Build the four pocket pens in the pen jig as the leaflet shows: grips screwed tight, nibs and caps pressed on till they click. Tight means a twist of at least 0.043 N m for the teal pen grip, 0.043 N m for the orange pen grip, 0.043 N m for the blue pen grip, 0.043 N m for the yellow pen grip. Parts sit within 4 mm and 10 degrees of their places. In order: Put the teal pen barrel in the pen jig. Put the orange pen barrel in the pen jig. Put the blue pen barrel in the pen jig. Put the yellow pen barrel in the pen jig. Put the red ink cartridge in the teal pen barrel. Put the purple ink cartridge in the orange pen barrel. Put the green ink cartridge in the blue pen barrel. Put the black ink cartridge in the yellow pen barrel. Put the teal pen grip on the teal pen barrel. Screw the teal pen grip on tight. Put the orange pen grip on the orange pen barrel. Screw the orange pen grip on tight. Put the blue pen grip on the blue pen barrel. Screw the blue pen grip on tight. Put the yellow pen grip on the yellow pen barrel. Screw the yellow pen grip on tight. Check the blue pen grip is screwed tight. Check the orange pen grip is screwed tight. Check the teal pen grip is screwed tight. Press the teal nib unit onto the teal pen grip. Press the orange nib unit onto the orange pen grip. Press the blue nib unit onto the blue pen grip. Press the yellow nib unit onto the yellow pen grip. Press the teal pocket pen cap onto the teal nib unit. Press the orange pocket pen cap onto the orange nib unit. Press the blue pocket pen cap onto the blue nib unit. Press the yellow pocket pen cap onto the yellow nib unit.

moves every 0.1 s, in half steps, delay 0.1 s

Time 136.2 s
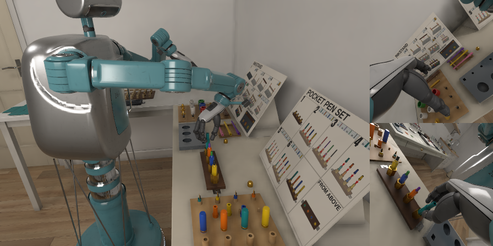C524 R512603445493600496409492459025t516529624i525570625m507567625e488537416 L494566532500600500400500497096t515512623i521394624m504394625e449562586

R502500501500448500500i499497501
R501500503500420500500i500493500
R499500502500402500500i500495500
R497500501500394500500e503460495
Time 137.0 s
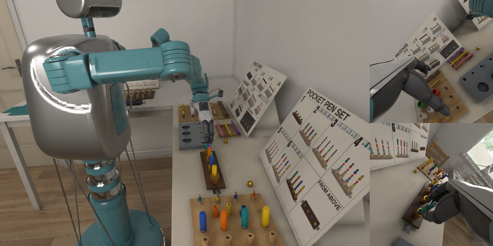C524 R512603445502600492522492403023t516528624i524566626m506566625e489524413 L494566532500600500400500497096t515512623i521394624m504394625e449562586

R497500498500392500500e498470443
R496500500500392500500e496494424
R498500499502394501500e490494413
R499500497502394501500
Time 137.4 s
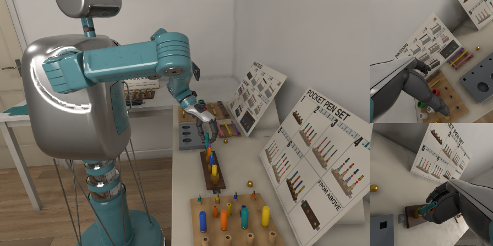C524 R512603445506600496586492449023t516528624i524566626m506566625e488520398 L494566532500600500400500497096t515512623i521394624m504394625e449562586

R498500499500392500500
R498500499502392501500e462504386
R499502497502392501500t500501500i500497500m500498500e448540366
R501502494502394501500t500504500i500494500m500495500e441544378
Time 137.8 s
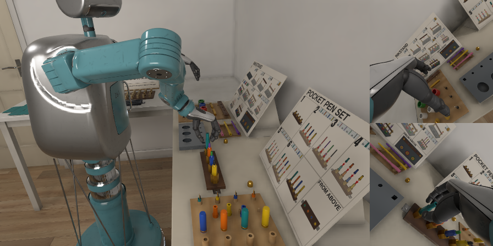C524 R511603445507600501596493527022t516528624i524565626m506565625e480520374 L494566532500600500400500497096t515512623i521394624m504394625e449562586

R501502494502398501500i500494500m500495500e452512419
R502500497502410501500t500504500i500494500m500495500e478478471
R505498499503426502500t500504501i500494500m500499500e497452505
R507498500504456500500t499504500i500493499
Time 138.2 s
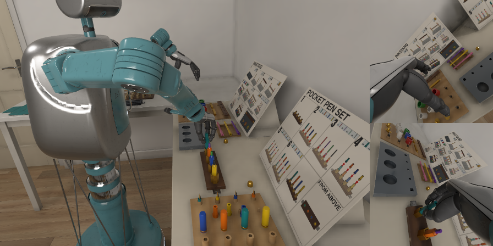C524 R511604444503600505557494582012t516533624i524558626m506561626e474517366 L494566532500600500400500497096t515512623i521394624m504394625e449562586

Rt499505500i500498499
R501500498t500504499i499497499m500497499
Rt501508497i499495498m500494498
Rt502513495i498492497m500492497
